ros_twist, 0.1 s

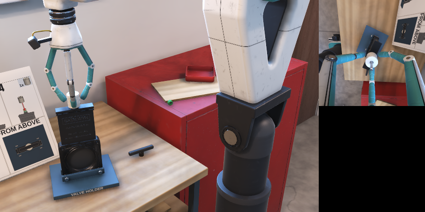R 431 166 257, 0 0 -100, 86 -50 0, 42, tips 0 -28 199, 23 13 200, -24 14 200. Camera -363 602 691, 65 -61 -46, -69 -73 -1

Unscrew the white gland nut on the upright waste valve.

twist: {linear: {x: 0.003, y: 0.006, z: 0.002}, angular: {x: 0.00, y: 0.00, z: 0.00}}
gripper: {position: 0.042}
thumb: {thumb_x: 0.000, thumb_y: 0.000, thumb_z: 0.000}
index: {index_x: 0.000, index_y: 0.000, index_z: 0.000}
middle: {middle_x: 0.000, middle_y: 0.000, middle_z: 0.000}
